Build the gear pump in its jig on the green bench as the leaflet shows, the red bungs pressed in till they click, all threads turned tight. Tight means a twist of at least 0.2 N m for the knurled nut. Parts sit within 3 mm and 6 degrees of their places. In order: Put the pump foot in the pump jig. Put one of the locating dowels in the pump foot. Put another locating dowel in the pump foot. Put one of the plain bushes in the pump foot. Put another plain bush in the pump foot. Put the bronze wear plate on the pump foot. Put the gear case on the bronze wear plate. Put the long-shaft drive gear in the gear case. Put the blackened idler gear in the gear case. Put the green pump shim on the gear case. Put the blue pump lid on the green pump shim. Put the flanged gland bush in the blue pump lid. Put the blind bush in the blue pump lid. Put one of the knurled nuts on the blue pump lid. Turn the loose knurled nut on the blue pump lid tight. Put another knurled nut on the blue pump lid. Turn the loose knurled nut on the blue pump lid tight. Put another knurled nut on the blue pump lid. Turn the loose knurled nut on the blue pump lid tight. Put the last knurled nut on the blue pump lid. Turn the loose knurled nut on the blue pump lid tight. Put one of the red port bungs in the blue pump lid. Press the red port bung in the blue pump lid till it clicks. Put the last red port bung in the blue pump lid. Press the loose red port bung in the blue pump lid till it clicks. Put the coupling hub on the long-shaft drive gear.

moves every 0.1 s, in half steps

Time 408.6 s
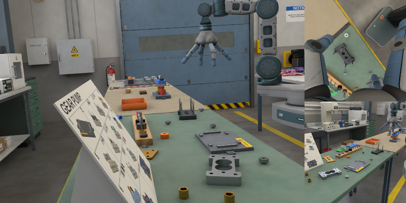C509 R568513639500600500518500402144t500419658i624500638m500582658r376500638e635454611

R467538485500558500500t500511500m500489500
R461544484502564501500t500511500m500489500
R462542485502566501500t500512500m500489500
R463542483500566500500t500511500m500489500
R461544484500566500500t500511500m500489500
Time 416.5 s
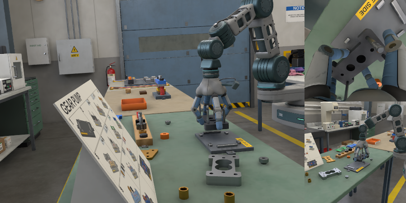C509 R551561526499600500400499493050t500466656i598500656m500536657r403500656e604458557

R513510403500496500500
R508518431
R506520462
R503512488
R501502498
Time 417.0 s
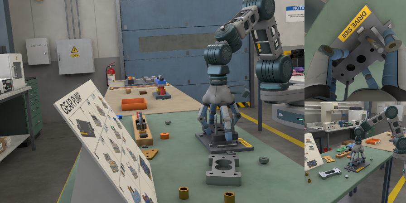C509 R553566510499600501400499491050t500466656i598500656m500536657r403500656e601461546

hold
R499496502t500539478m500442452
hold
R498500499
R498502499497500501500
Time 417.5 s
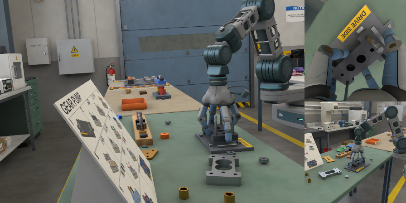C509 R553567510499600500400499491050t500466656i598500656m500536657r403500656e601461546

R498504499
R499504502499500502500
R500506500
R500506500
R502506501
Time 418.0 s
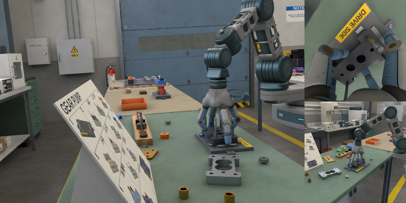C509 R553569509498600499400498491050t500466656i598500656m500536657r403500656e600462546

R502504501
R500504500
R500504500
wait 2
R500496500
hold
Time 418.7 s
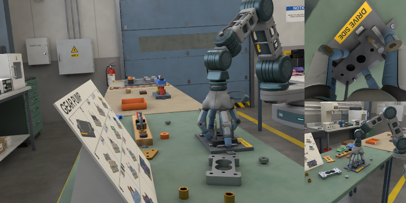C509 R553571509499600499400498491050t500466656i598500655m500536657r402500656e599462545

hold
Rm500442451
R500500500t500525489m500458476
Rt500504499m500492498
Rt500498500m500502500
Rt500497500m500504500
Rt500493500i505500498m500507500r495500497
Rt500492501i515500491m500507500r488500493
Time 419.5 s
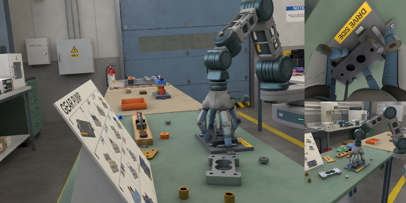C509 R553571509498600499400498491062t500460656i600500654m500541658r400500655e599462545

Ri518500489m500505500r483500490
Rt500497501i517500489m500502500r485500490
R502492501i513500490r486500490
R502472501i509500493r489500491
R502446501t500509500i506500495m500490500r492500493
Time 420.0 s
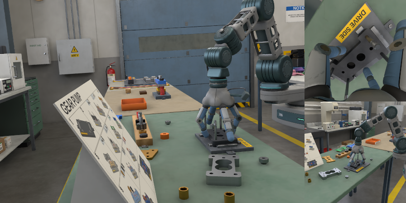C509 R553567510498600499400498491069t500456658i622500640m500544658r379500641e600461546

R499416502t500512500m500488500
R501402510t500512500m500488500
R504406533501496498500t500512500m500487500
R508422558501494498500t500512500m500487500
R513444582501492498500t500511500m500488500
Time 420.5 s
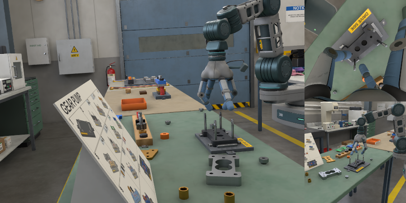C509 R554544518498600499401498488031t500476658i624500638m500525658r376500638e610456556

R515464597501490498500t500509496i499500501m500486494r502500502
R516480604501488498500t500503500i500500499m500497500r499500500
R516488607501488498500t500510495i499500501m500485492r502500502
R518490608501488498500t500520489i495500504m500472482r506500505
R517492605503488499500t500501499i500500501m500497499r501500500
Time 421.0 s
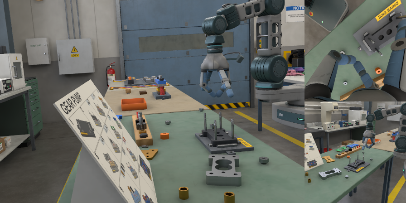C509 R559540546499600499403499477000t500491651i622500640m500505649r379500641e621454574

R517492605503490499500t500504499i496500503m500493497r503500503
R517492605501490498500t500490506i503500497m500514508r496500496
R516492607501488498500
R515492606500488500500
R516492604502490501500
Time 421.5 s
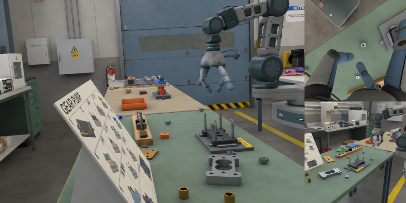C509 R563538574499600499406498467018t500481657i624500638m500518657r376500638e631455586

R517492605503490499500
R517492605501488498500
R517492605501488498500
R516492607503490499500
R517492605503490499500
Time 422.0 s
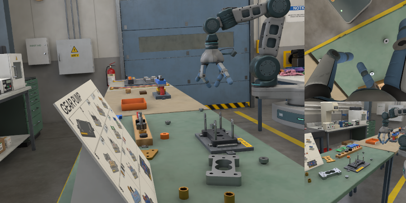C509 R567536599499600499409499458019t500481657i624500638m500519657r376500638e637455594

R516492604501490498500
R516492604500488500500
R517492605502488501500
R517494605503490499500
R517496605503490499500
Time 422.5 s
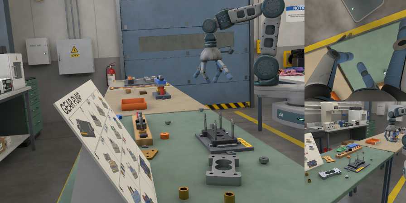C509 R572534630500600499415500448019t500481657i624500638m500519657r376500638e637454602

R514502594503490499500
R511508569502492501500
R505512540
R502508517
hold
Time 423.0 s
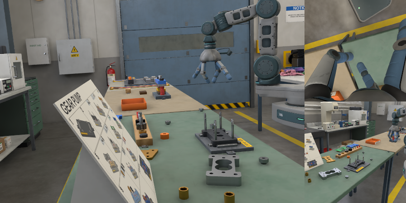C509 R574535644500600500417500444019t500481657i624500638m500519657r376500638e634454608

hold
hold
hold
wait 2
R499502497
hold
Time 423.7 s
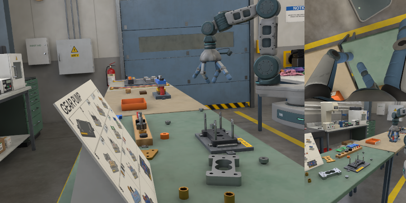C509 R574536643500600500417500444019t500481657i624500638m500519657r376500638e635454608

R500500500
hold
hold
B500500505
B501500514
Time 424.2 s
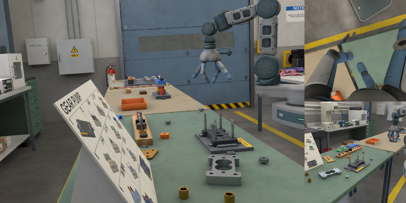C509 R574535643500600500417500444019t500481657i624500638m500519657r376500638e634454608

B503500528
R499500497 B504500540
R498500496501498498500 B505500550
B506500558
B506500566
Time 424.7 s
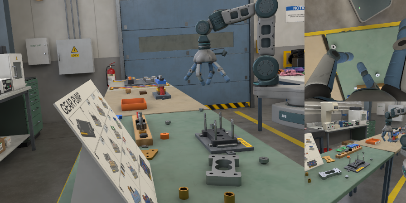C509 R562535622500600500430500429019t500481657i624500638m500519657r376500638e629454600

B507500572
B507501575
R499500497 B507501577
B507501577
B508501575
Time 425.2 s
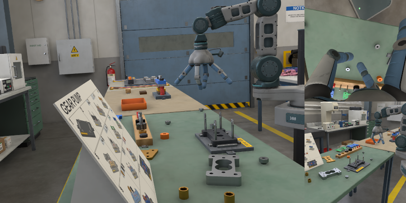C509 R553535586500600501453501412019t500481657i624500638m500519657r376500638e623454584

B507501570
B506500564
R501500503 B505500556
B505500548
B504500537
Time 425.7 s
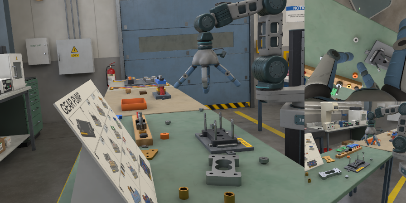C509 R552536557500600501473501404019t500481657i624500638m500519657r376500638e621454570

B503500525
R501498503 B501500513
R500500504 B502500500
B509500485
R500500500 B519500468
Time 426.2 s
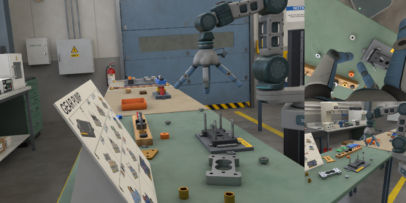C509 R551535554500600500474500404019t500481657i624500638m500519657r376500638e621454566

R498500496 B528499453
R498500499500502500500 B535498441
B539498434
B542497432
R500500500 B543497431
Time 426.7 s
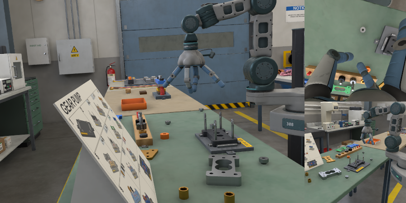C509 R537535566500600501451500413019t500481657i624500638m500519657r376500638e609454561

B541497434
B536498442
B530498453
B522499466
B512499482
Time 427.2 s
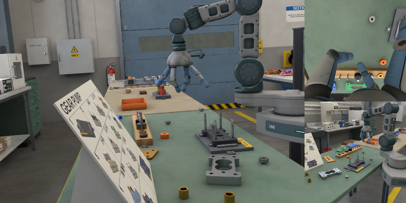C509 R528536577500600500436501423019t500481657i624500638m500519657r376500638e596454559

hold
R503500499
R499500497
hold
hold
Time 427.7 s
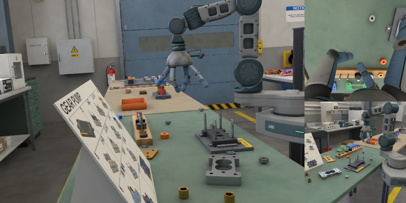C509 R528535576500600501436500423019t500481657i624500638m500519657r376500638e596454559

R502500501
hold
hold
R479508508
R455516518
R429524526
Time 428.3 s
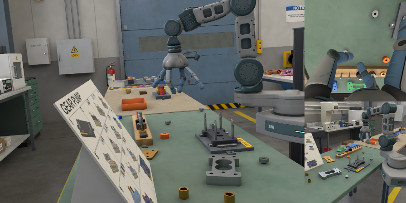C509 R521538579500600500436501423019t500481657i624500638m500519657r376500638e591454560

R415528531
R408532534
R404534537
R405534535501502503500
R405532535
